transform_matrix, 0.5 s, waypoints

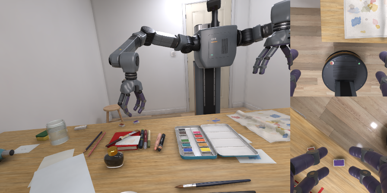R 557 -657 67, -13 -11 -99, -64 77 0, 40, tips 22 -30 176, 22 29 176, -22 29 176, -22 -29 176. L 527 92 207, 0 0 -100, 0 -100 0, 151, tips 22 88 176, 22 -88 176, -22 -88 176, -22 88 176. Camera 1244 -528 298, -97 -7 -22, -5 99 -11
right matrix: -0.760 -0.636 -0.132 0.557 -0.626 0.772 -0.110 -0.657 0.172 -0.001 -0.985 0.067; gripper: 0.040; thumb: 0.022 -0.030 0.176; index: 0.022 0.029 0.176; middle: -0.022 0.029 0.176; ring: -0.022 -0.029 0.176
left matrix: 1.000 0.000 0.000 0.527 0.000 -1.000 0.000 0.092 0.000 0.000 -1.000 0.207; gripper: 0.151; thumb: 0.022 0.088 0.176; index: 0.022 -0.088 0.176; middle: -0.022 -0.088 0.176; ring: -0.022 0.088 0.176

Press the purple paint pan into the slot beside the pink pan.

right matrix: -0.760 -0.636 -0.132 0.556 -0.626 0.772 -0.110 -0.658 0.172 -0.001 -0.985 0.018; gripper: 0.039; thumb: 0.022 -0.029 0.176; index: 0.022 0.030 0.176; middle: -0.022 0.030 0.176; ring: -0.022 -0.030 0.176
left matrix: 1.000 0.000 0.000 0.527 0.000 -1.000 0.000 0.091 0.000 0.000 -1.000 0.207
